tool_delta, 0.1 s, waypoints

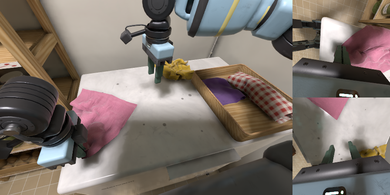R 28 257 338, -1 100 0, -38 0 92, 44. L -185 352 111, 0 100 -1, -25 1 97, 2. Base. Camera 391, 0 74 67, 100 0 0

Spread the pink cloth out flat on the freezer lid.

R527503514500500479500 L500501500500500500498 B500500500
